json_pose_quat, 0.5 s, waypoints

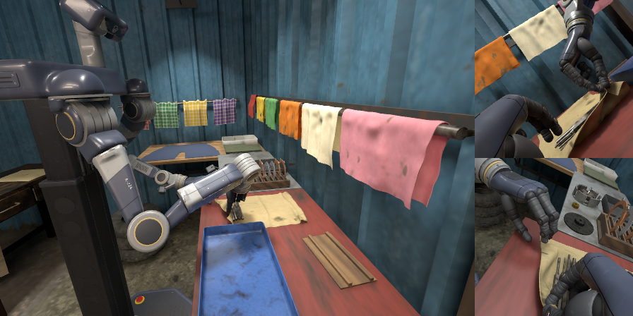R 415 -60 873, -25 3 -97, 11 99 1, 0, tips 16 42 123, 17 55 124, 7 45 63, -11 43 56, -22 42 51. L 357 70 858, 65 -24 -72, -68 25 -69, 35, tips 15 -21 124, 23 -71 125, 6 -71 125, -10 -40 67, -22 -39 60. Base. Camera 384 -801 1290, 9 95 -29, 99 -11 -5
{"right": {"position": [0.415, -0.060, 0.873], "rotation": [0.126, -0.053, -0.991, -0.010], "gripper": 0.000, "thumb": [0.016, 0.042, 0.123], "index": [0.017, 0.055, 0.124], "middle": [0.007, 0.045, 0.063], "ring": [-0.011, 0.043, 0.056], "little": [-0.022, 0.042, 0.051]}, "left": {"position": [0.357, 0.070, 0.858], "rotation": [0.213, -0.530, 0.761, -0.308], "gripper": 0.035, "thumb": [0.015, -0.021, 0.124], "index": [0.023, -0.071, 0.125], "middle": [0.006, -0.071, 0.125], "ring": [-0.010, -0.040, 0.067], "little": [-0.022, -0.039, 0.060]}, "base": [0.000, 0.000, 0.000]}

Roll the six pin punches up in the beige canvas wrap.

{"right": {"rotation": [0.126, -0.054, -0.991, -0.010], "thumb": [0.019, 0.064, 0.112], "index": [0.021, 0.033, 0.113]}, "left": {"position": [0.381, 0.057, 0.851], "rotation": [0.219, -0.529, 0.758, -0.313], "gripper": 0.031, "thumb": [0.015, -0.023, 0.124], "index": [0.024, -0.070, 0.125], "middle": [0.006, -0.070, 0.126], "ring": [-0.011, -0.040, 0.066], "little": [-0.021, -0.039, 0.060]}}
